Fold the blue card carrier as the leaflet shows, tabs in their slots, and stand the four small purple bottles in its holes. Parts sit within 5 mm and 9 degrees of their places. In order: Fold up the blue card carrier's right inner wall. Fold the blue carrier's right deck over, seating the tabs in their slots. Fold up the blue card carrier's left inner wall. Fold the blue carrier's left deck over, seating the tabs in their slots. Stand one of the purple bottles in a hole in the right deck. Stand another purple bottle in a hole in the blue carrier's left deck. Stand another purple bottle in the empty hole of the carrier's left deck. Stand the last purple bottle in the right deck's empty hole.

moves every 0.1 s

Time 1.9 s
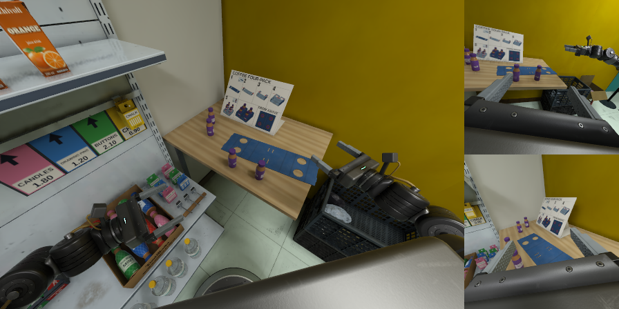C547 R582595343456507589589490545110e636610226 L459606303580507559559503419110e363613214 E489547

hold
B500500497
B500500489
B500500477
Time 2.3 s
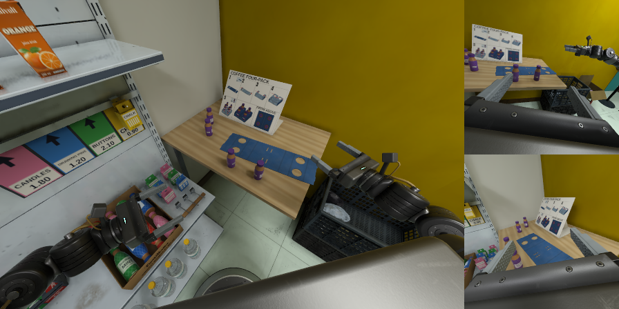C547 R582595343456507589589490545110e636610227 L459606303580507559559503419110e363613213 E489547

R501500500 B500500465
B500500455
R502500499 L501500500 B500500446
L501500500 B500500437
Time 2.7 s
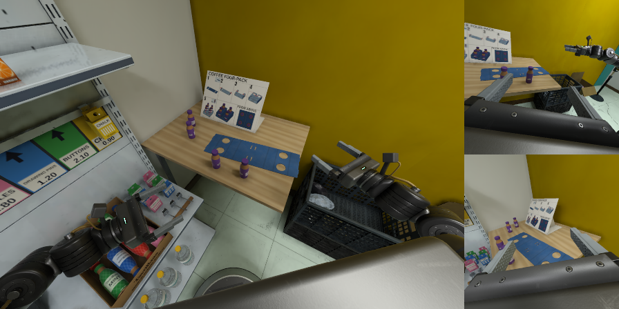C547 R582595343456507589589490545110e636610229 L459606303580507559559503419110e363613211 E489547

B500500429
B500500423
B500500419
L501500500 B500500417
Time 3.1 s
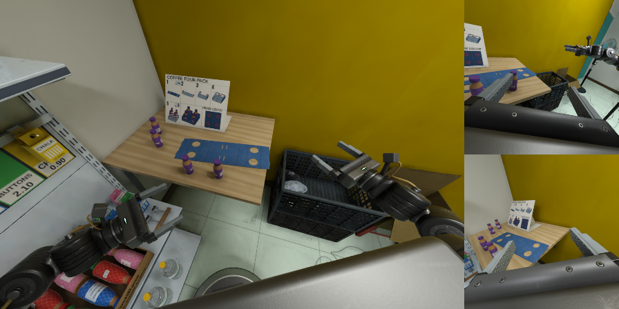C547 R582595343456507589589490545110e636610230 L459606303580507559559503419110e364614210 E489547

R501500499 B500500416
B500500416
B500500418
L500499500 B500500423
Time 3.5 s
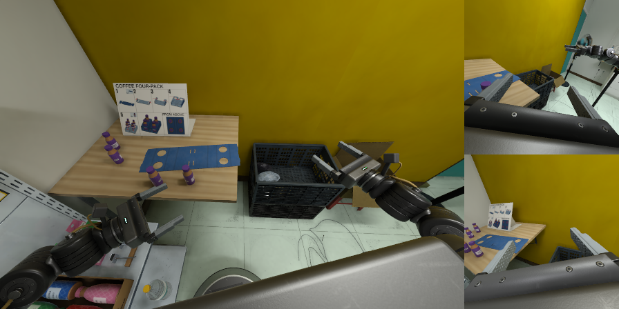C547 R582595343456507589589490545110e636610229 L459606303580507559559503419110e364614211 E489547

B500500427
R499500500 B500500435
B500500444
R499499501 L499500500 B500500454
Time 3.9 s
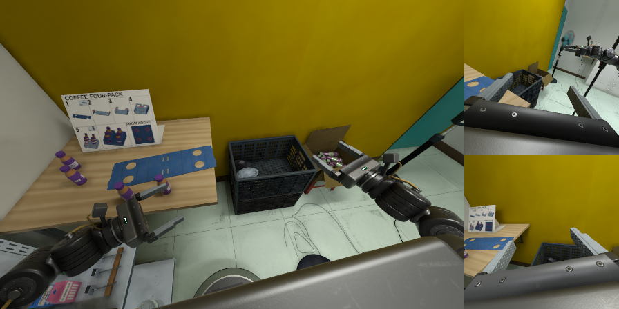C547 R582595343456507589589490545110e636610228 L459606303580507559559503419110e363614212 E489547

R499499501 B500500464
B500500474
R499500500 L499500499 B500500486
R498500501 B503500494
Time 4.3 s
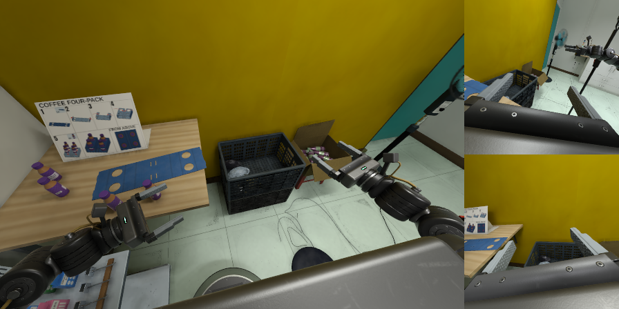C547 R582595343456507589589490545110e636610226 L459606303580507559559503419110e363613214 E489547

L499500499 B512500496
R499500501 B525500491
B538499485
B550499480
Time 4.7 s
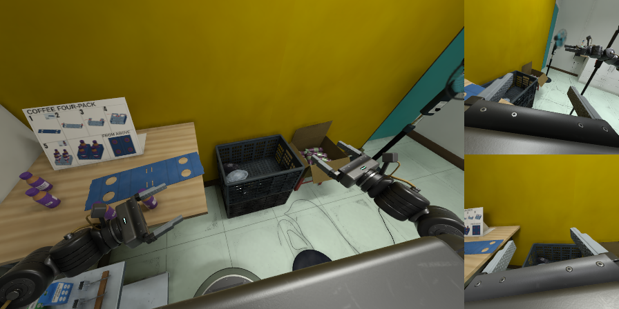C547 R582595343456507589589490545110e637610226 L459606303580507559559503419110e364613211 E489547

B559499477
B564499476
B566498473
R501500500 B566498473
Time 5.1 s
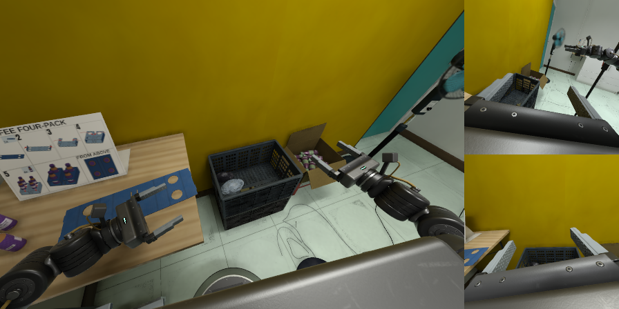C547 R582595343456507589589490545110e637610224 L459606303580507559559503419110e364613209 E489547

B562498475
B556499479
B547499482
R499499498 B536499487
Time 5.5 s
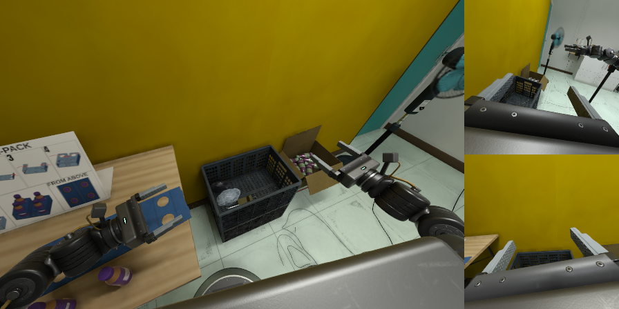C547 R582595343456507589589490545110e637610224 L459606302580507559559503419110e364613211 E489547

B523500490
hold
R501498496
hold
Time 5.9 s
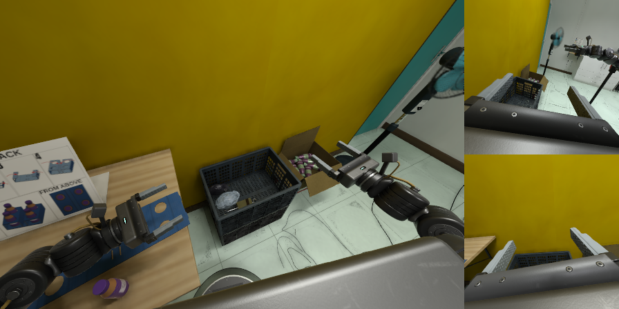C547 R582595343456507589589490545110e636611227 L459606303580507559559503419110e363613215 E489547

hold
hold
hold
hold
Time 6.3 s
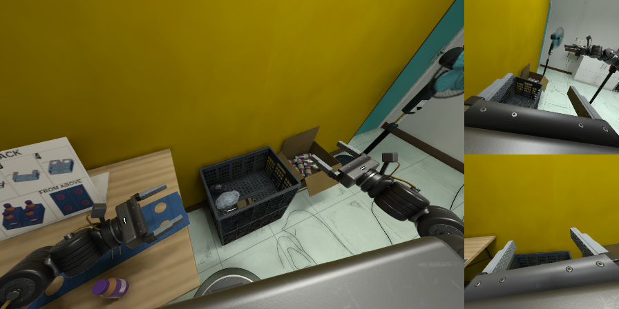C547 R582595343456507589589490545110e636610226 L459606303580507559559503419110e363613214 E489547

hold
E502500
E517500
E544499
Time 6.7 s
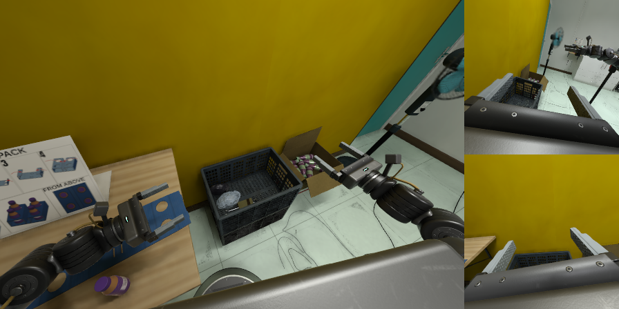C547 R585595341459507591590490542110e636610222 L461606304582507557557503418110e363613218 E490547

E578498
E611498
E637497
E652497
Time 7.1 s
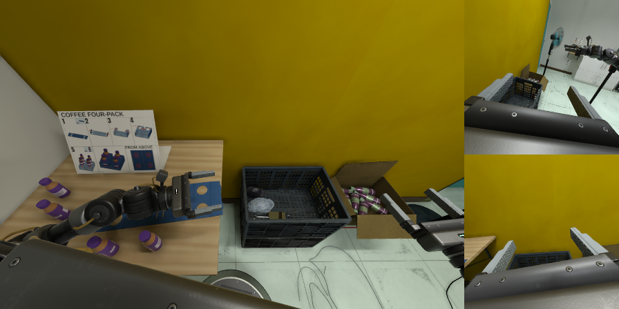C547 R625595293502507600599490499110e619611164 L497606314599507515515503401110e372613280 E516547

E657497
E650497
E632498
E604498
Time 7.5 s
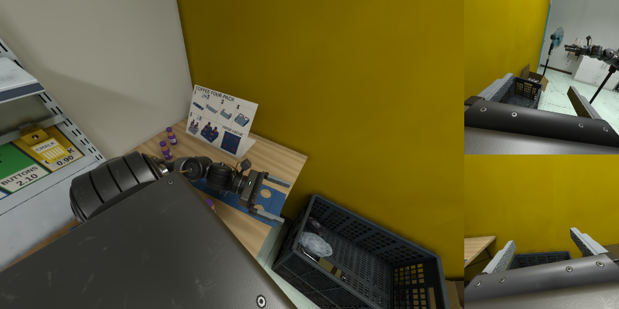C546 R639596210559507581581490442110e560611108 L546606301590507456456503410110e423614345 E551546

E567499
hold
hold
hold
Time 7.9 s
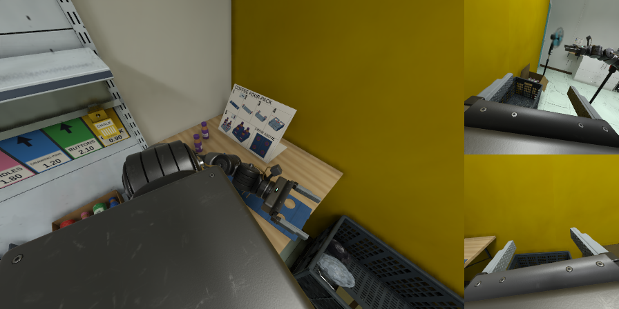C546 R633596187572507569570490429110e538611100 L557606292581507442441503419110e444614356 E561546

hold
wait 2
R501503504500501502480
R503507508499502505500
R506513517498503509500
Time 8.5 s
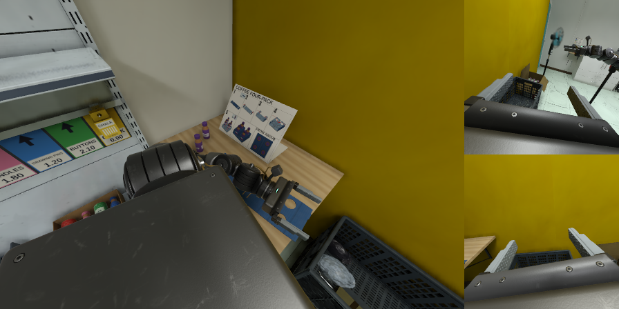C546 R634597188572509568569492428096e540611100 L557606292581507441441503419110e444614356 E561546

R509518524498504513500
R511523530498504516500
R511525532498505518500
R510526532497505519500
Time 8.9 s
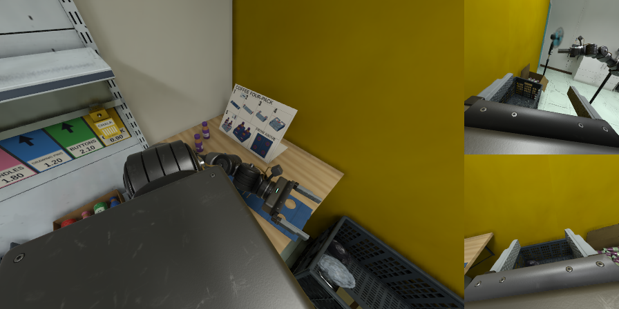C546 R638605199573526564565503424090e558610102 L557606292581507441441503419110e444614356 E561546

R510526532497505519500
R510526531497505518500
R509525529497505517500e564481527
R508524529497505517500e561484535
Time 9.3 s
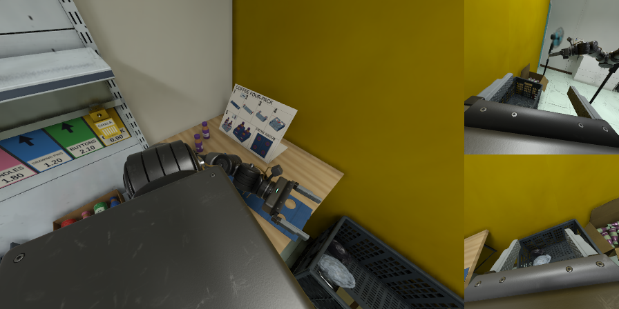C546 R642616213568547556556517419090e589602113 L557606292581507441441503419110e444614356 E561546

R508521527498505516500e554487539
R507516521498504513500
R504511514498502509500
R501505507499501505500
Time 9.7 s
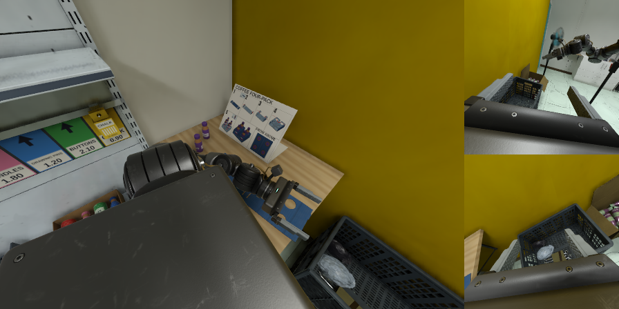C546 R645622220563558552549522416090e600600122 L557606292581507441441503419110e444614356 E561546

hold
hold
hold
hold
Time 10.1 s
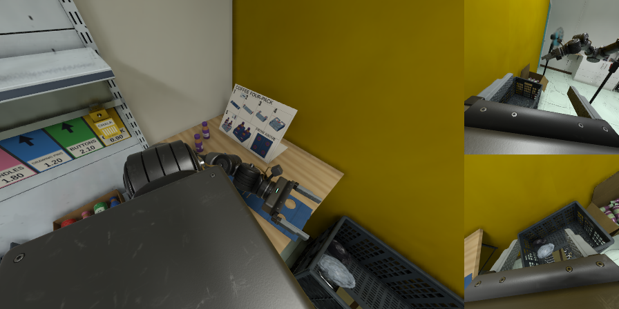C546 R645623221562559551548523415090e602599124 L557606292581507441441503419110e444614356 E561546

Re501495497
Re505484493
R500500500e508475490
Re510472490
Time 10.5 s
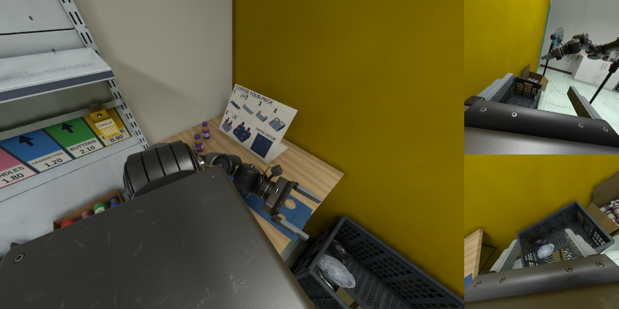C546 R645623221562559551548523415090e603594122 L557606292581507441441503419110e444614356 E561546

Re509473492
Re509473493
Re508474496
Re508476495
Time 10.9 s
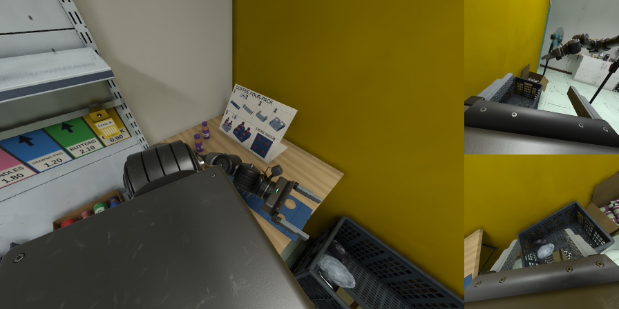C546 R645623221562559551548523415090e607584119 L557606292581507441441503419110e444614356 E561546

Re507478497
Re507479497
Re507479500
Re507480500
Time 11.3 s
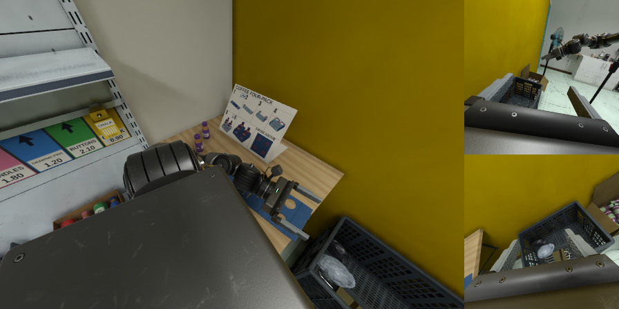C546 R645623221562559551548523415090e610575119 L557606292581507441441503419110e444614356 E561546

Re507480500
Re506481502
Re506481504
Re506482504
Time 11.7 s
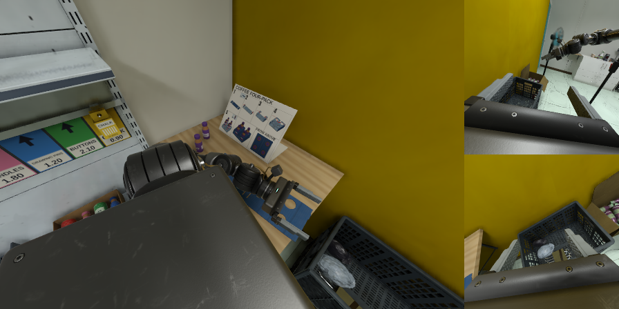C546 R645623221562559551548523415090e612567120 L557606292581507441441503419110e444614356 E561546

Re505484505
hold
hold
hold
B500500501
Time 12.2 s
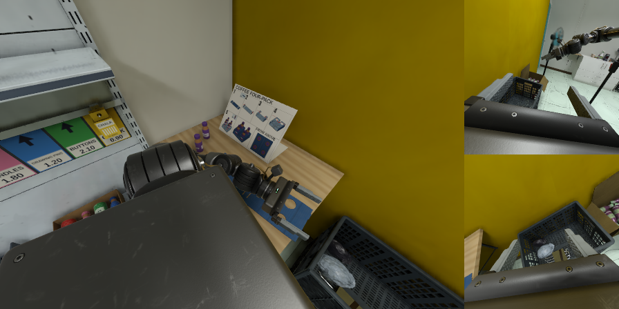C546 R645623221562559551548523415090e613563121 L557606292581507441441503419110e444614356 E561546

B500500508
B500500520
B500500535
R500500502 L499500501 B500500548
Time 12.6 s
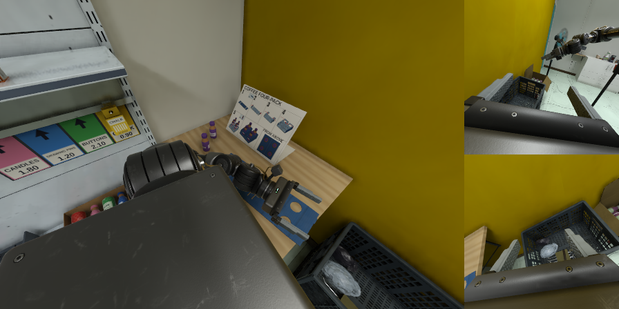C546 R645623221562559552548523415090e612563119 L557606292581507441441503419110e446614357 E561546

Re502497502 L499500502 B500500559
B500500568
R500499501 L499500501 B500500574
B500500579
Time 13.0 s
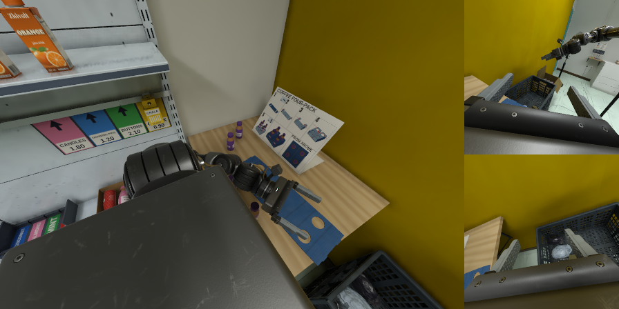C546 R645623221562559552548523416090e611562118 L557606292581507441441503419110e448613358 E561546

B500500581
B500500579
B499500575
B499500569
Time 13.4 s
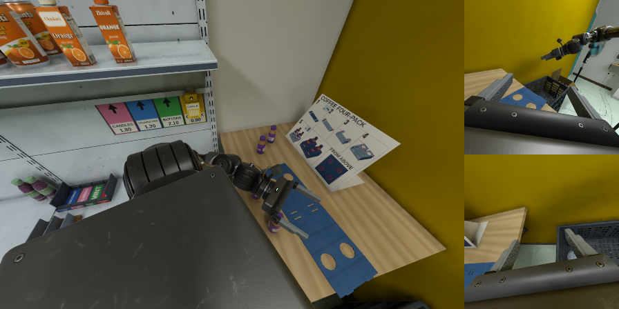C546 R645623221562559551548523415090e612562118 L557606292581507441441503419110e447613357 E561546

B500500560
B500500550
R500500499 B500500536
L501500499 B500500523
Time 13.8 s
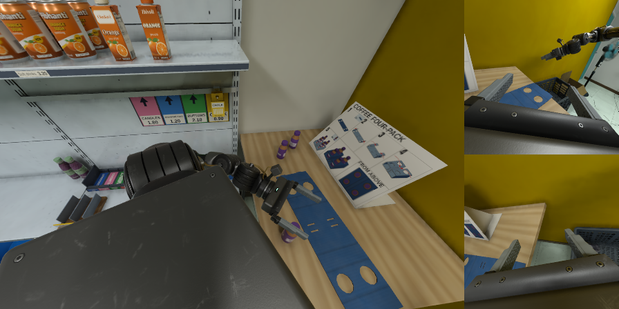C546 R645622221562559551548523415090e613562120 L557606292581507441441503419110e445613356 E561546

R499500498
R500500498 L501500498
hold
hold
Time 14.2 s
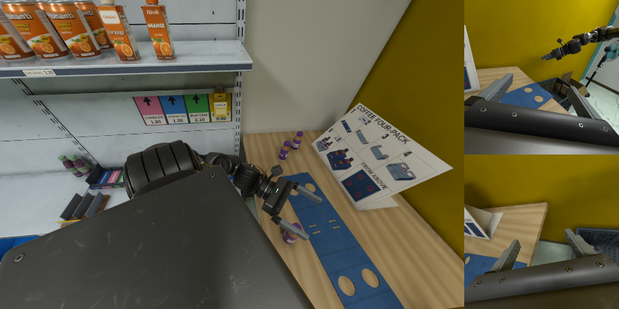C546 R645623221562559551548523415090e614562121 L557606292581507441441503419110e444614356 E561546

hold
hold
E491500
E469501
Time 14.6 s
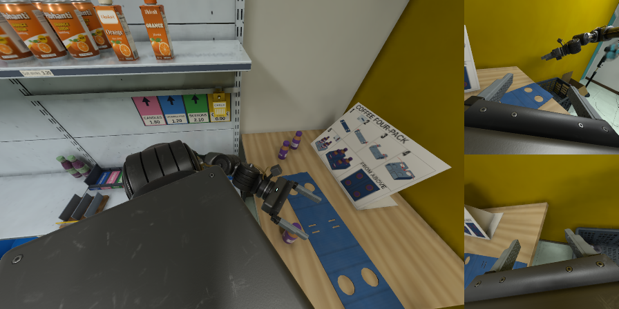C546 R645622223561559552549523416090e615562122 L556606293581507442442503418110e442614355 E560546

E436501
E401502
E373502
E358503
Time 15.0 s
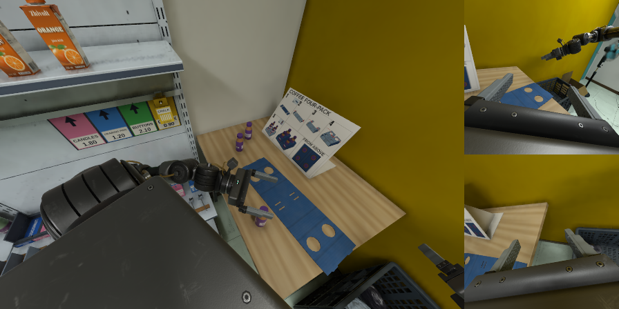C546 R636622279536559572578523442090e648562175 L528606309597507478478503402110e398614323 E537546

E355503
E366503
E391502
E426501
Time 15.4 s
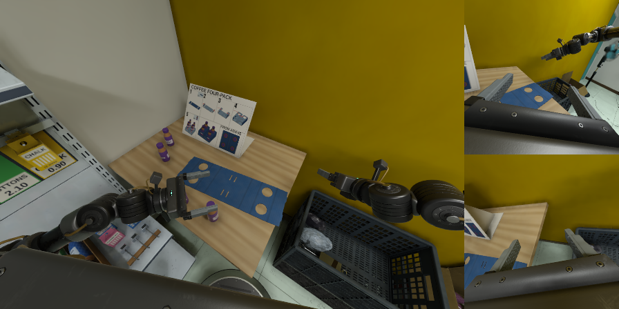C547 R592622342494559580597523490090e655562258 L483606312595507531531503405110e365613258 E506547

hold
hold
hold
hold
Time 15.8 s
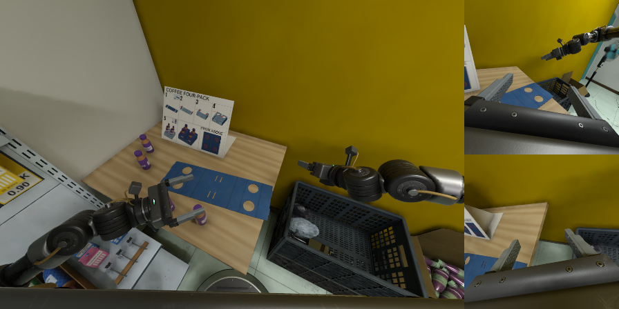C547 R581622350486559579597523499090e652562273 L475606310591507540540503409110e363613244 E501547

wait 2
R499501499 L500500501500500500460
R495503495497500500500 L502502506499501502460
R489508490494501500500 L504505513499502505460
R479514483488501501500 L505511527498505509460
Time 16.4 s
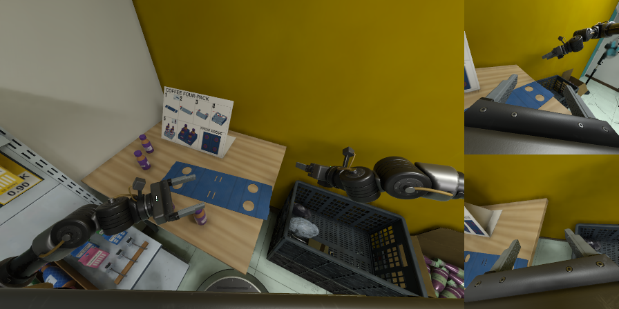C547 R578624347487563576597524497090e650561276 L477607313592511539538504408086e364614249 E501547

R470520477484502501500 L504518538497507513460
R464519475480503500500 L501525546496509515460
R462519476479503499500e435463575 L497530546495510516460
R462516478479504498500e429465565 L493534544495510517460
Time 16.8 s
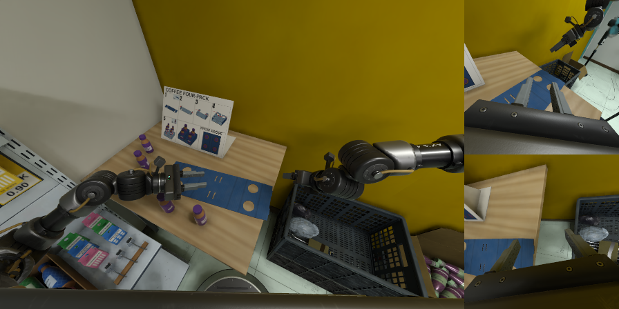C547 R564632337488580558597523488090e633551300 L477617330591531526525505403028e368610269 E501547

R461516479478504498500 L491537541495510517465
R461515482478503498500 L490540536495510517500
R461516484478503498500 L489543532495511517500
R462516487479503498500 L488543527496511516500
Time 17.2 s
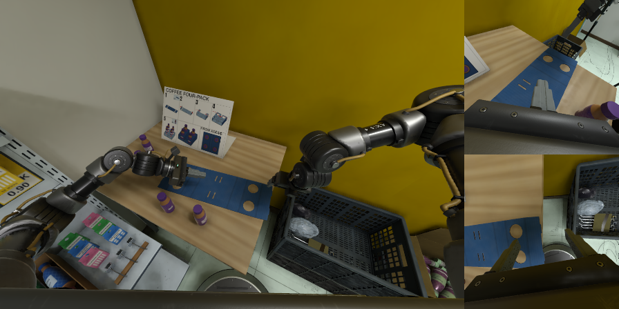C547 R548638331492594533596516478090e610545317 L473634345585552510510503401000e375605288 E501547

R464518489479504498500 L489541522496510515500
R468520490480503499500 L491532514497507512500
R472520491481503499500 L494521509498504508500
R481516494485502499500 L497510503499502504500
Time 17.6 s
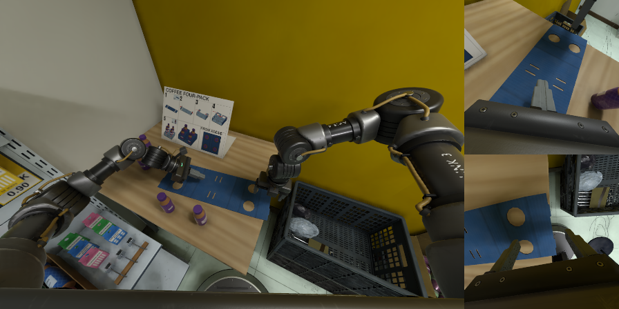C547 R536646328495600507595507471090e595549324 L470645350577564500500500400000e382601299 E501547

R488511496490502499500 L499503501
R494506498
hold
hold
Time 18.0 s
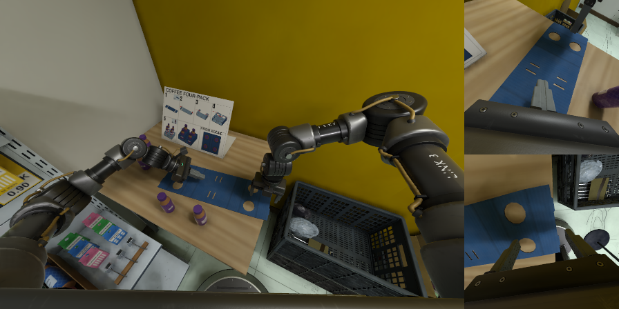C547 R534648327496600501595504469090e591552325 L470646350577564500500500400000e383600299 E501547

hold
R499507500e498502501 L500506500
R497515501 L500513500
R495522501 L501521500
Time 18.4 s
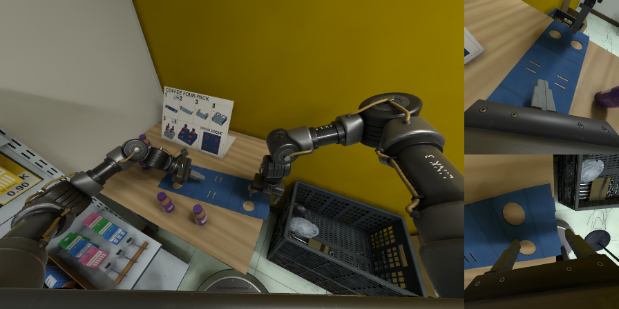C547 R533651327496600501595504469090e590553325 L470649350577564500500500400000e383601299 E501547

R495523501 L501524501
R498519500 L501522501501500501500
R500512500 L500516500
R500506500 L500511500
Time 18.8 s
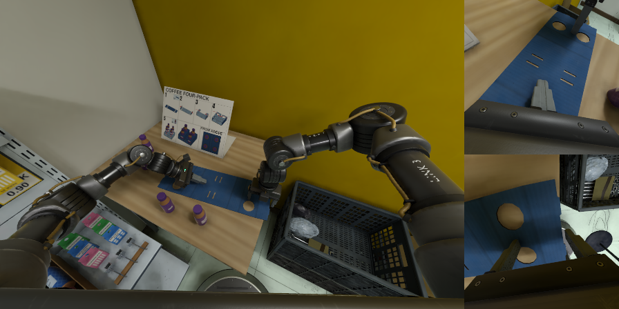C547 R532658328496600501595504469090e588559326 L470656351577564501500501400000e385604299 E501547

R499502500 L499509499
R497501500 L499510499499500501500
R494501502
R492502503
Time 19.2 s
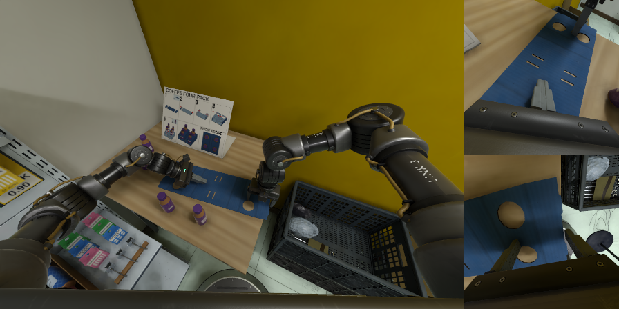C547 R531658328496600502595505469090e587559326 L470656352577563501500502400000e385604299 E501547

R492502504
hold
R494501503
R494498503
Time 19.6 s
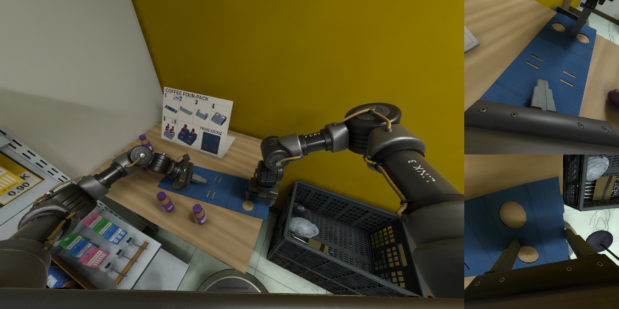C547 R530658328496600501595504469091e585559327 L470656352577563501500502400000e385604299 E501547

R494494503 L497510499
R494489503
R495485503
R494482503 L499510498
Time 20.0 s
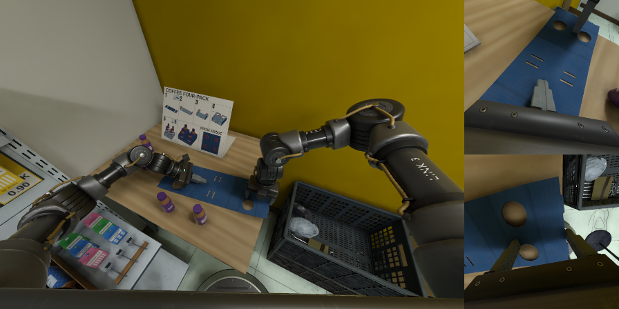C547 R530654328497600501595503469091e585557327 L470656352577563501500502400000e385604299 E501547

R493479504
R491476505 L499510499
R489473505e494478500
R485472506e493476501
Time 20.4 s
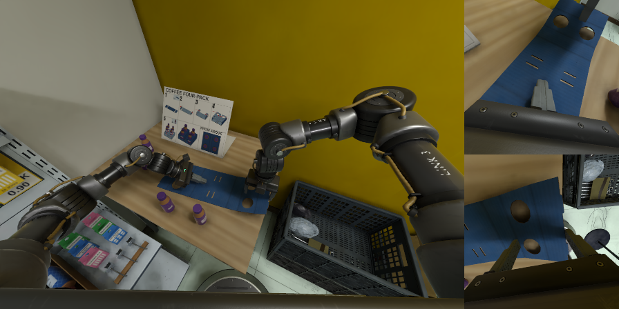C547 R528644329497600501595503469091e584549327 L470655352577563501500502400000e385604299 E501547

R482472507 Le502502500
R478473509
R479479508
R489493505
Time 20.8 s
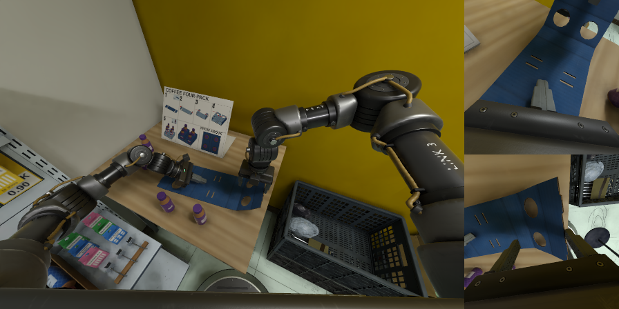C547 R521634331497600501595503469091e579542328 L470655352577563501500502400000e385604299 E501547

R503512500500500501496
R517522496
R524523494500500501492
R529520493
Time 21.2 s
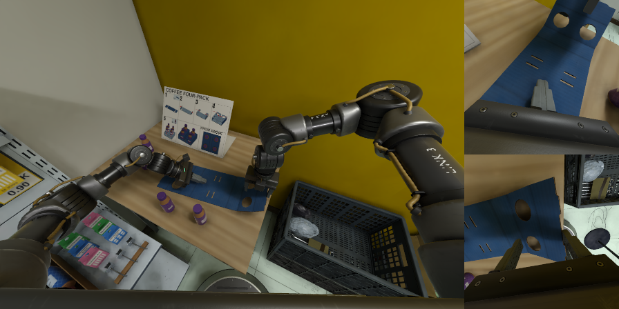C547 R528642329496600501595504469079e584546327 L470655352577563501500501400000e385604299 E501547

R528516492e528507495
R519510495 Le502502500
hold
R501502501500500500500
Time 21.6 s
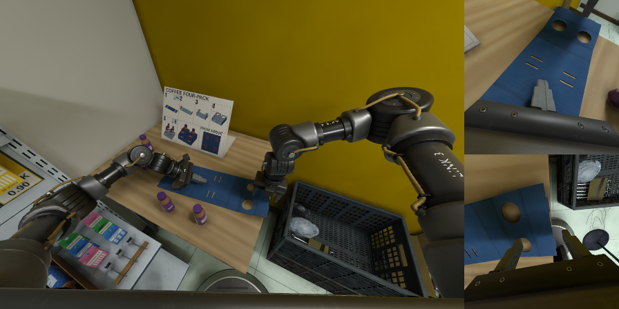C547 R534645327496600502595504469079e591549326 L470655352577563501500501400000e385604299 E501547

hold
hold
hold
hold
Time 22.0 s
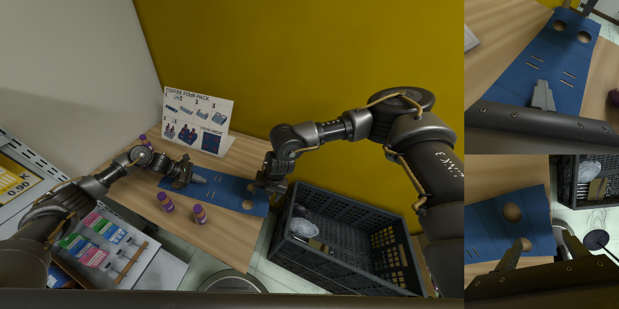C547 R535645327496600502595505469079e592549325 L470655352577563501500502400000e385604299 E501547

R500501501
R500501502
R500502503
hold
hold
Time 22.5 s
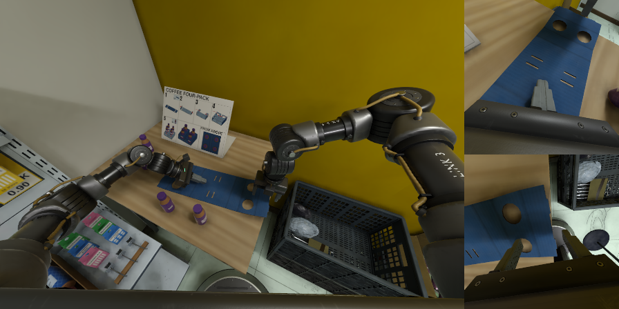C547 R535645327496600502595505469079e592549325 L470655352577563501500501400000e385604299 E501547

hold
R501513501502500506486 L499509498
R502524502504500512481 L499508498
R501526502504500513500
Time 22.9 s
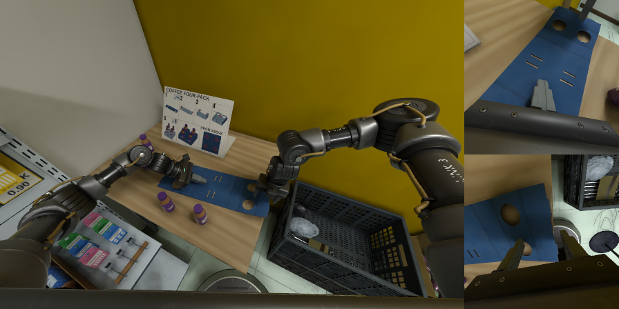C547 R536651327486599505594515469065e598554323 L470655352577563501500501400000e386604299 E501547

R497518504503500509500
R492506504501500505500
R489496504
R489487504
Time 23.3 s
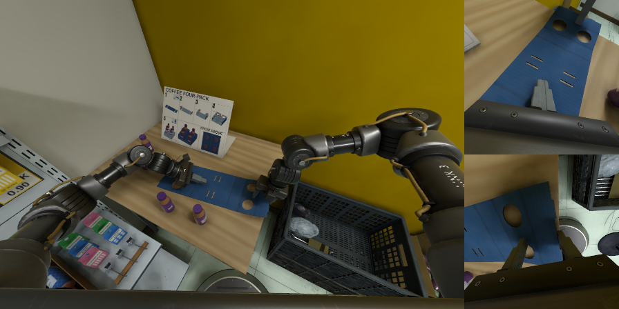C547 R533653328480598506593521470061e602559322 L470655352577563501500501400000e386604299 E501547

R492483504
R490481504
R489482504e491483504
R488482505
